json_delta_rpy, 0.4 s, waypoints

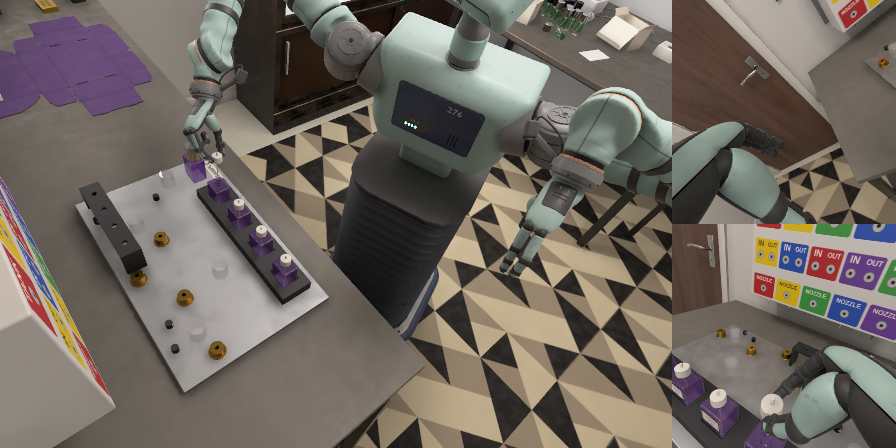R 412 -356 156, 11 56 -82, 98 -19 0, 9, tips 10 22 105, 13 51 105, 5 37 54. L 413 227 311, 0 0 -100, -100 0 0, 81, tips 13 10 103, 18 -89 104, 3 -90 105. Base. Camera 905 119 784, -60 -22 -77, -49 86 14

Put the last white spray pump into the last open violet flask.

{"right": {"position": {"x": 3.6, "y": -0.5, "z": -30.0}, "rotation": {"roll": 0.5, "pitch": 0.1, "yaw": 0.0}, "grip": 0.00, "thumb": {"thumb_x": 1.4, "thumb_y": 6.8, "thumb_z": -1.2}, "index": {"index_x": 0.7, "index_y": -6.1, "index_z": -1.9}, "middle": {"middle_x": 0.0, "middle_y": -0.4, "middle_z": 1.0}}, "left": {"position": {"x": 0.0, "y": -0.1, "z": 0.0}}, "base": {"forward": 0.2, "left": 0.1, "turn_left": 0.0}}
